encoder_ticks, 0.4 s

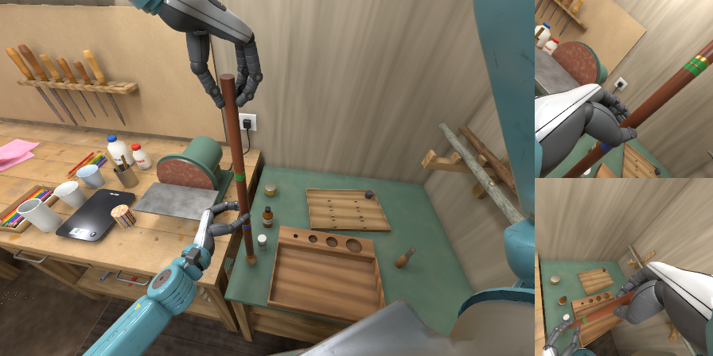R joints 144 0 -122 78 123 -111 142, 420 -98 621, 5 -2 -100, 6 -100 2, 12, tips 12 32 124, 20 59 125, 4 60 125. L joints 21 18 -58 98 -32 -14 145, 432 -97 314, 13 -99 -9, -99 -14 0, 18, tips 15 -29 124, 22 -61 125, 4 -62 125. Torso joints 498. Base. Head -22 44. Camera 97 -31 759, 67 -27 -69, -38 -93 0
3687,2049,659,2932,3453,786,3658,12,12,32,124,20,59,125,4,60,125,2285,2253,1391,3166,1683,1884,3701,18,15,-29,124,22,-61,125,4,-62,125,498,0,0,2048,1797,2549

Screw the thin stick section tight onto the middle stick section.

3686,2048,658,2928,3454,785,3660,14,12,31,124,20,60,125,4,61,125,2283,2250,1394,3164,1680,1881,3700,3,18,-68,106,20,-39,115,5,-49,119,498,0,0,2048,1796,2549
